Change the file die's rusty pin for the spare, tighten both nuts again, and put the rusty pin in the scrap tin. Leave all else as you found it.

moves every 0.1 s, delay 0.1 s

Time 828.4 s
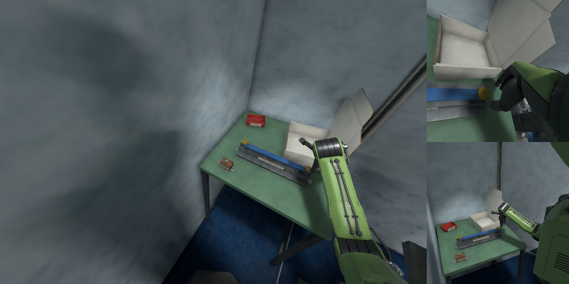C545 R607644349500600500589500545038t514521625i521574626m504573625r487574622e584620267 E501545

R500510500500499500500
R500519500500498500500
R500521500499498501500
R499514500500498500500
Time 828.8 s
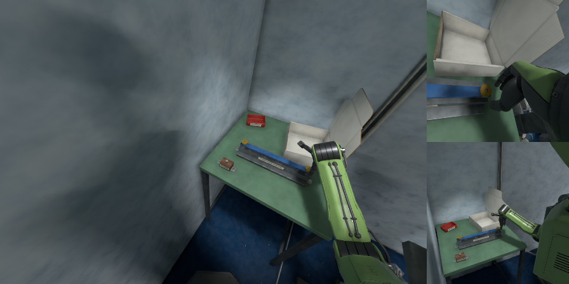C545 R608649349500600500588500547038t514521625i521574626m504573625r487574622e583621266 E501545

R494508498500497500500
R489503497500496500500
R484500509500491500500
R480499523500485500500
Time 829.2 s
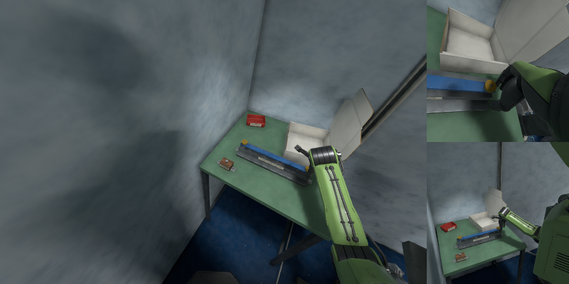C545 R605652348500600500586500551038t514521625i521574626m504573625r487574622e582623264 E501545

R473499532501482500500i501497500
R469500535501482500500i503493500
R480499537i502492499m504495499
R503501529500497501500i501498500m502495499
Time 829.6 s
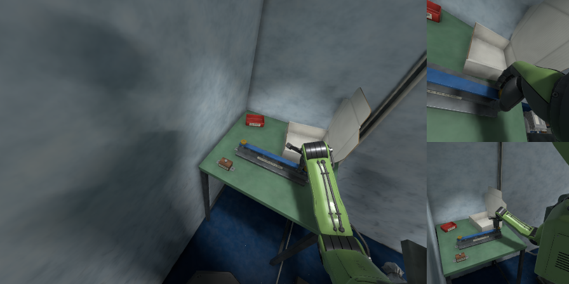C545 R596651359500600500573500569039t514521625i521573626m503575626r487577622e576624270 E501545

R524499505500508500500m501499500
R532500480501515500500i499501500m501500500
R531500466501519500500t501505499
R523500464500519500500t501505499
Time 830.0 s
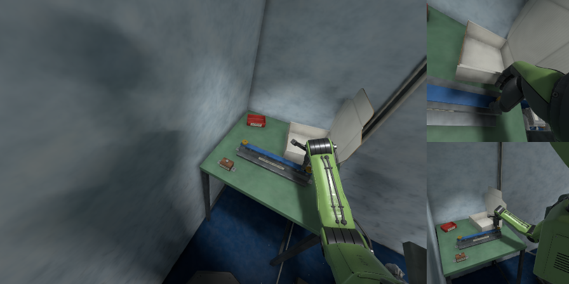C545 R606651359500600500581500559040t516518625i521573626m504573625r487574622e578621273 E501545

R504500470t496506499
R486500481500500499500t496508499
R476500501500490500500t499501500
R475499521499484500500
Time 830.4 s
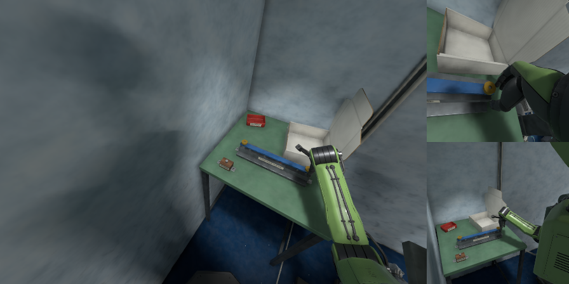C545 R605652349500600500586500551036t515522624i521573625m504573625r487574622e582623265 E501545

R472499532500482500500
R468498539502481500500t500499500i506495500
R479500538i502492499m503496499
R502501529500497500500i501497500m502495499
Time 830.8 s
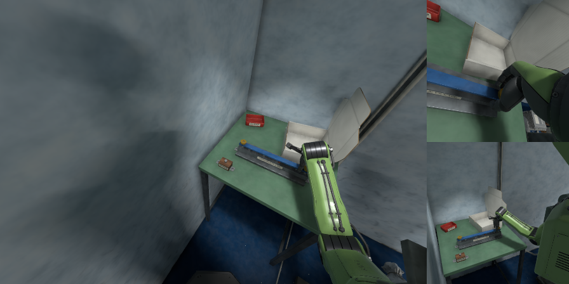C545 R596651359500600500573500569038t515521624i521574626m504575626r487577622e576624270 E501545

R523500505500507500500i499500500m500499500
R533500480501515500500i500501500
R531500466501519500500
R522500464500519500500
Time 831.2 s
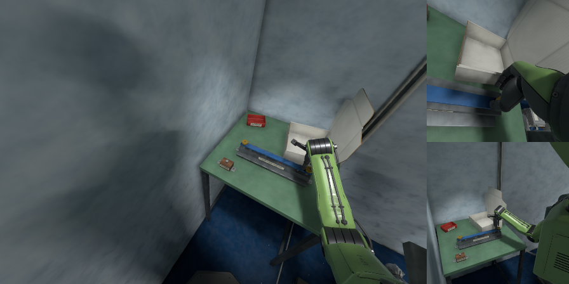C545 R606651359500600500581500559039t518519624i521573625m504573625r487574622e578621273 E501545

R503500469
R486500480500500500500t495506499
R476500502500490500500t499502500
R475500522499484500500
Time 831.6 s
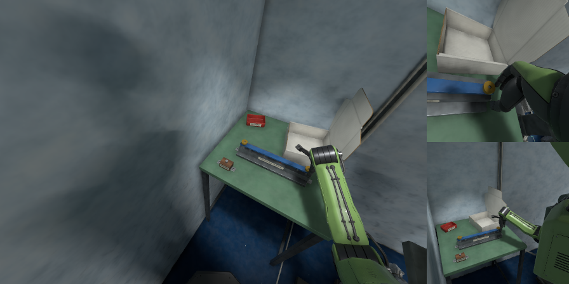C545 R605651349500600500586500550038t514520624i521573625m504573625r487574622e582623265 E501545

R472500532500482500500t501500500i500499500
R472500531500483500500i501493500
R487500529500489500500i500497500
R508499524500498500500i500499500
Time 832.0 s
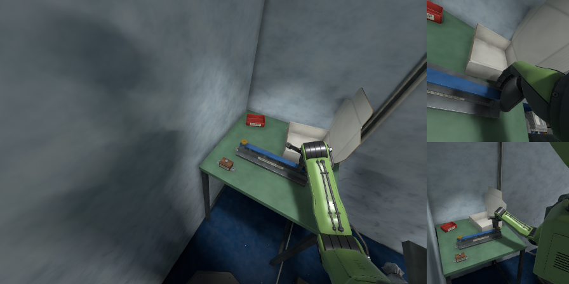C545 R596651359500600500573500569038t515521624i521573626m504574626r487577622e576624270 E501545

R525499504500508500500
R531501482500515500500i500501500
R529501467501519500500
R523499465501519500500
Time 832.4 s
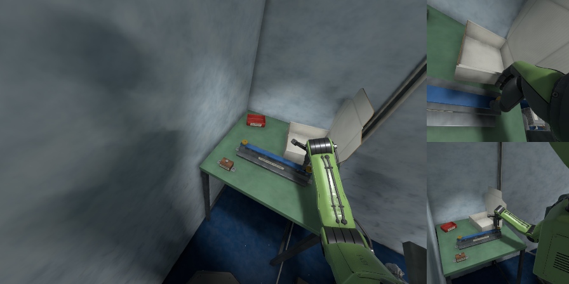C545 R606651359500600500581500559039t517519624i521573626m504573625r487574622e578621273 E501545

R516499474499513499500t494503500
Rt495507500
Rt499502500
R499500501500500500500
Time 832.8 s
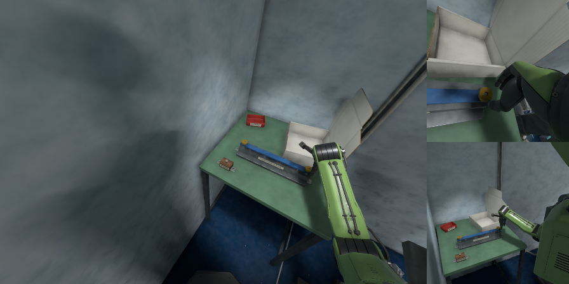C545 R611651351500600500589500546038t514521625i521573626m504573625r487574622e583621267 E501545

hold
hold
R488500493500498500500
R477501490500494500500
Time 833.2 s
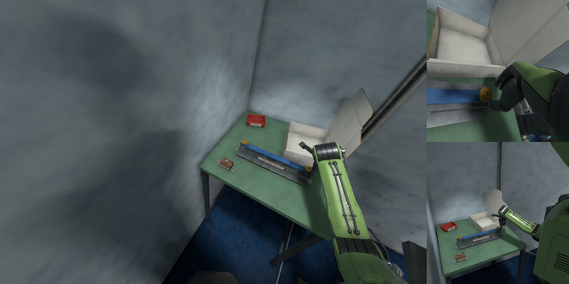C545 R611651351500600500589500546038t514521624i521574626m504573625r487574622e583621267 E501545

R473500503500489500500
R476499521500485500500
R474500532500482500500
R472501532500483500500i501492499
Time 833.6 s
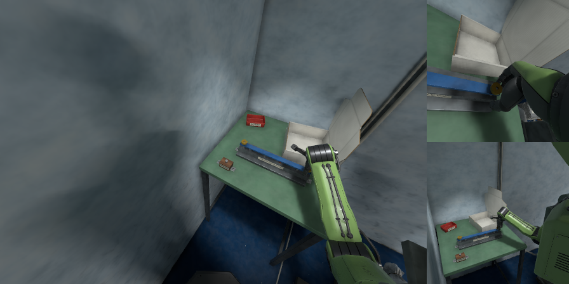C545 R601651354500600500580500560042t514521624i521578626m503577626r487574622e579624267 E501545

R486500529500489500500
R507499523500498500500i500499500
R526499504500508500500
R532501483500516500500
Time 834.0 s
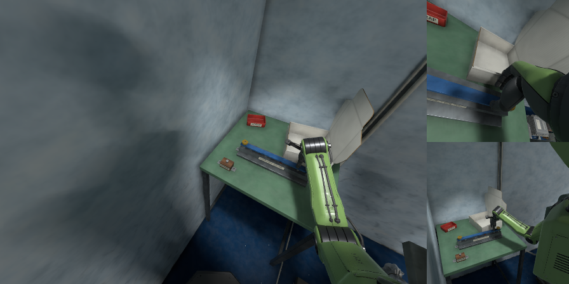C545 R600651364500600499573500568037t515521624i521573625m504573625r487574622e575622275 E501545

R530500467501519500500
R521499463501519500500
R504500468
R486500481500500500500t496506499
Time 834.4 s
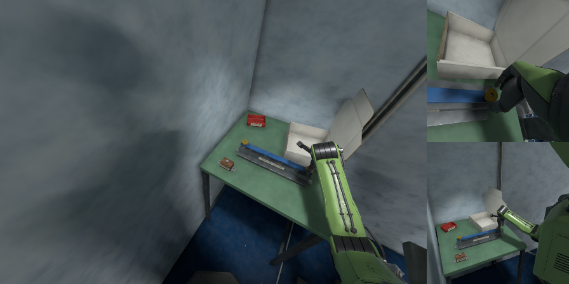C545 R610651352500600501588500548040t516518625i521573625m504573625r487574622e582621268 E501545

R476500503499489500500t499502500
R475499522499484500500
R473499531500482500500t501500500
R472500531500483500500i501493499
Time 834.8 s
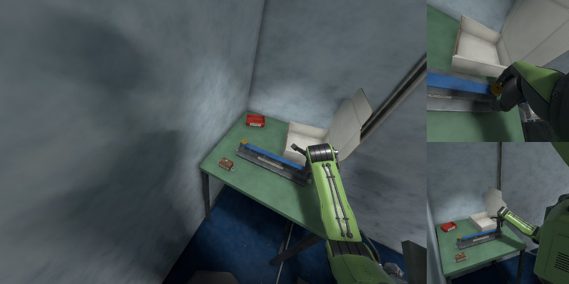C545 R601651354500600500580500560041t514521624i521577626m503577626r487574622e579623267 E501545

R487500529500489500500
R508500524500498500500
R525500504500508500500i500501500
R531500482501515500500
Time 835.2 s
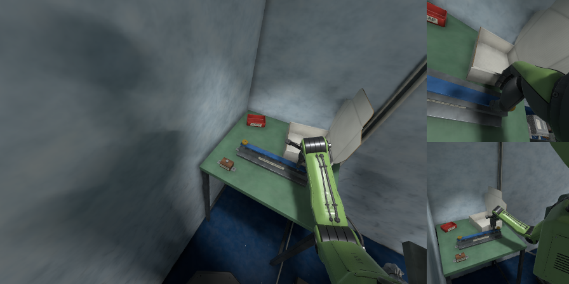C545 R600651364500600499573501568037t515521624i521572625m504573625r487574622e575622275 E501545

R530500466501519500500
R522499463500519500500
R503500469t493503500
R485500481500500500500t494506500
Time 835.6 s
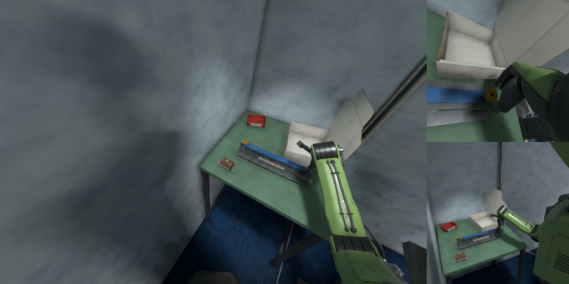C545 R610651352500600500588500548041t517518625i521573625m504573625r487574622e582621269 E501545

R476500502500490500500t499502500
R476499521499484500500
R473499531500482500500t501500500i500498500
R473500531500483500500i501492500
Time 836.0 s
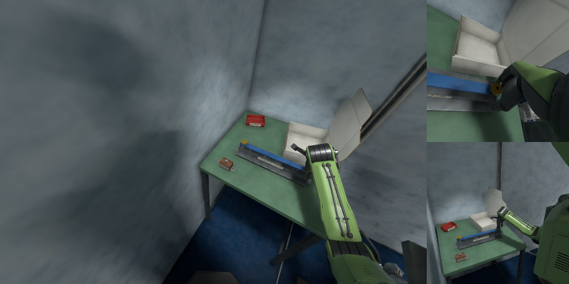C545 R601651354500600500580500560042t514521625i521578625m503577626r487574622e579624267 E501545

R487500529500489500500i500497500
R507500524500498500500
R524500504500508500500i500501500
R531500482500515500500
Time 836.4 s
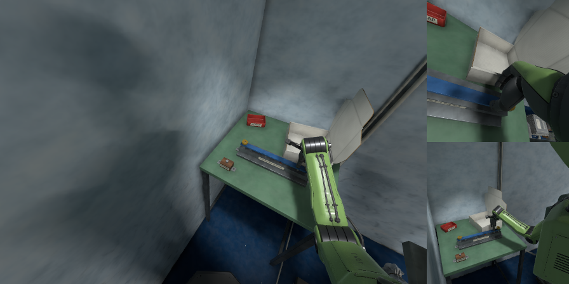C545 R600651364500600499573501568037t515521625i521573625m504573625r487574622e575622275 E501545

R530500467501519500500
R522499464501519500500
R503500469
R486500481499500500500t495506499
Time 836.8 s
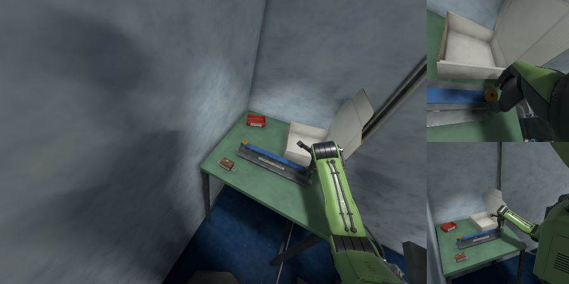C545 R610650352500600500588500548041t516518625i521573625m504573625r487574622e582621269 E501545

R476500502499489500500t499502499
R475500521500484500500
R473499531500482500500i500498500
R473500531500483500500t501499500i501492499
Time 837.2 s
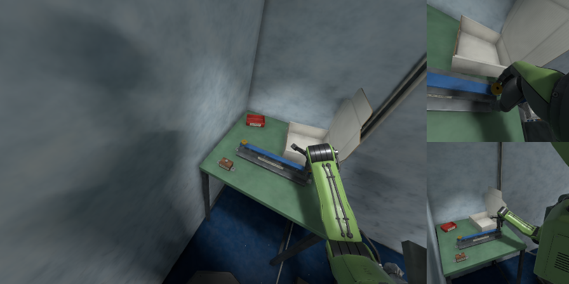C545 R601651354500600500580500560042t514521624i521578626m503577626r487574622e579624267 E501545

R487500530500489500500
R507500524500498500500i500499500
R524499504500508500500i500501500
R531500481501515500500
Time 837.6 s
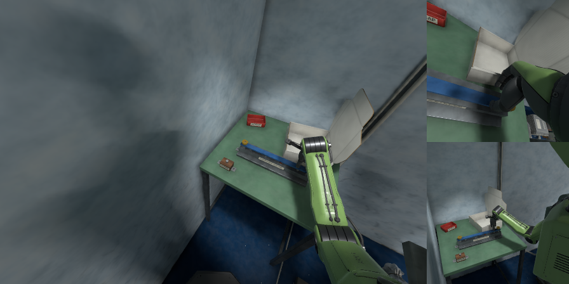C545 R600651364500600499573501568038t515520624i521572625m504573625r487574622e575622275 E501545

R530500466501519500500
R523499465500519500500
R515499476499513500500t494504500
R507500491t495507500
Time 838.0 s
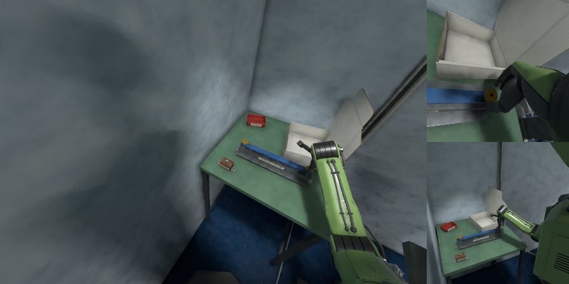C545 R610650352500600500588500548041t517517624i521573625m504573625r487574622e582621269 E501545

Rt499502500
R500500500
R498499498
R488499493500498500500
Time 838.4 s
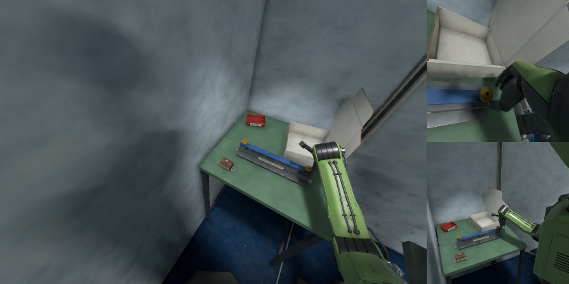C545 R611650351500600500589500546038t515521624i521573625m504573625r487574622e583621267 E501545

R478500491500494500500
R474500504500489500500
R476500521500484500500
R474500531501482500500
